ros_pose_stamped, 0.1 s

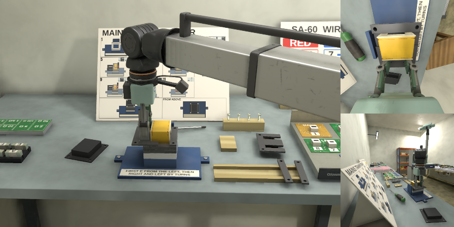R 681 -533 86, 0 0 -100, 0 100 0, 35. Base. Camera 566 285 505, 6 -91 -41, -100 -6 -2
pose: {position: {x: 0.6807, y: -0.5325, z: 0.0858}, orientation: {x: 0.000, y: -1.000, z: -0.001, w: 0.000}}
gripper: {position: 0.0345}
base: {forward: 0.0000, left: 0.0000, turn_left: 0.000}

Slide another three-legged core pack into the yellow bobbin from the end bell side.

pose: {position: {x: 0.6807, y: -0.5325, z: 0.0928}, orientation: {x: 0.000, y: -1.000, z: -0.001, w: 0.000}}
gripper: {position: 0.0464}
base: {forward: 0.0001, left: 0.0000, turn_left: 0.000}
